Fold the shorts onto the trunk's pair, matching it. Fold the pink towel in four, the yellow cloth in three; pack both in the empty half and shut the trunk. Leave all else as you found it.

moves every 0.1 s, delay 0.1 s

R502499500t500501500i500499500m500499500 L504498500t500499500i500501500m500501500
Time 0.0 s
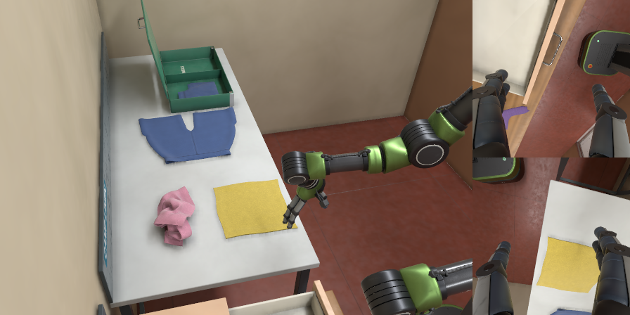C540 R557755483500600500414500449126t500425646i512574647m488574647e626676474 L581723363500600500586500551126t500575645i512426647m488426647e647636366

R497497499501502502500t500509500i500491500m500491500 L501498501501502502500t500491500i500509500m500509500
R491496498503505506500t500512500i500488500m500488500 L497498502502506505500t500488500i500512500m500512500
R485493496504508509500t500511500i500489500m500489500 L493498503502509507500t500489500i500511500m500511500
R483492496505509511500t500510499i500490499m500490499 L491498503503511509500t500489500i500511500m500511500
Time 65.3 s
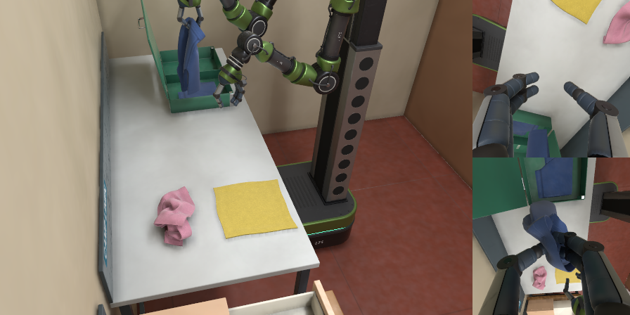C540 R455680668501600500598499521000t500494640i512508644m488508644e519691698 L493722596492600496416491446039t500529645i512473647m488473647e586711620

B500438499
B500444500
R502499498 B500451500
B500459500
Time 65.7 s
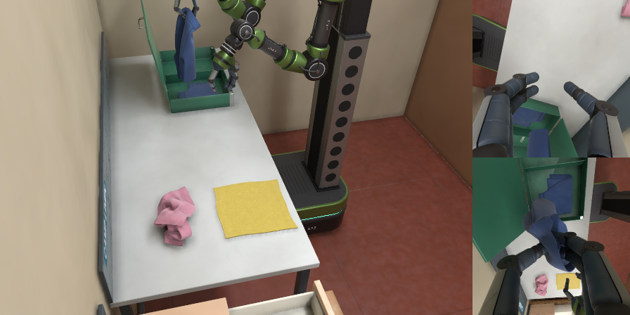C540 R449680693501600500598499521000t500494640i512508644m488508644e513691723 L487722621492600495416491446039t500529645i512473647m488473647e580711646

B500468499
B500478499
B500488500
hold
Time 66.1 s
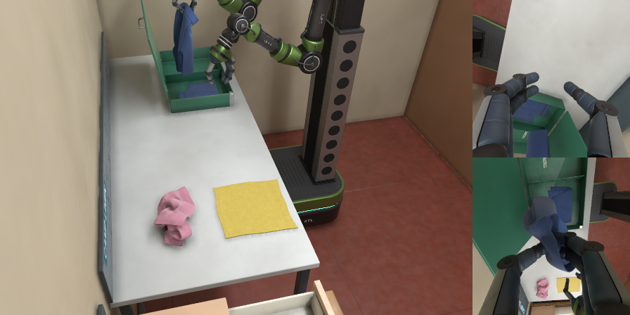C540 R446680706501600500598499521000t500494640i512508644m488508644e510691737 L484722633492600495416491446039t500529645i512473647m488473647e576711659

hold
hold
hold
hold
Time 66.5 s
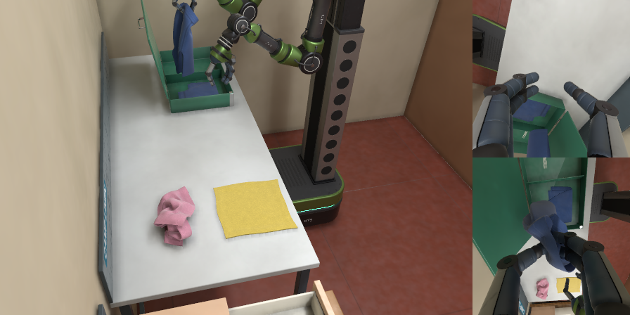C540 R447680704501600500598499521000t500494640i512508644m488508644e510691738 L484722632492600496416491446039t500529645i512473647m488473647e576711660

hold
hold
hold
hold
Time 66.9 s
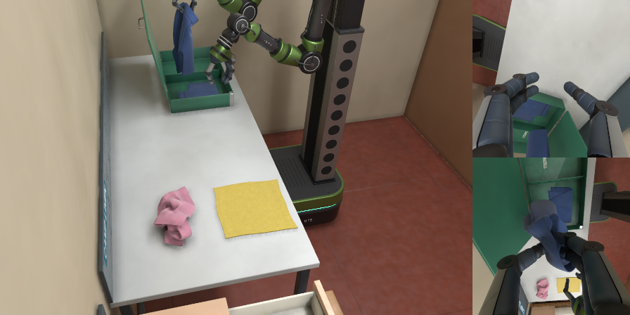C540 R447680705501600500598499521000t500494640i512508644m488508644e510691738 L484722632492600496416491446039t500529645i512473647m488473647e576711660

hold
hold
hold
hold
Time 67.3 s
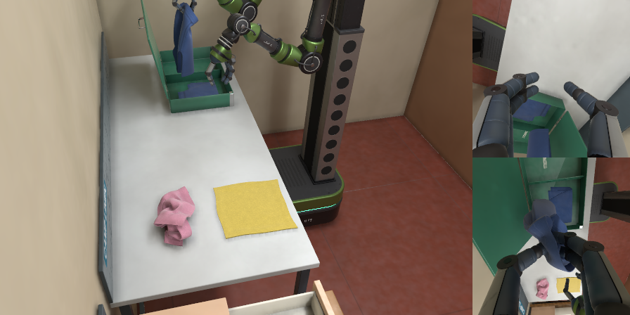C540 R447680705501600500598499521000t500494640i512508644m488508644e510691738 L484722632492600496416491446039t500529645i512473647m488473647e576711660

hold
hold
hold
hold
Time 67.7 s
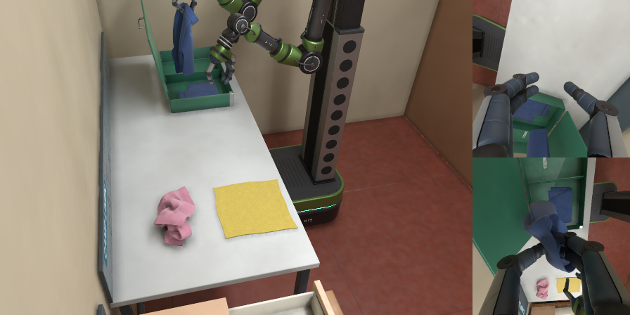C540 R447680705501600500598499521000t500494640i512508644m488508644e510691738 L484722632492600496416491446039t500529645i512473647m488473647e576711660

hold
hold
hold
hold
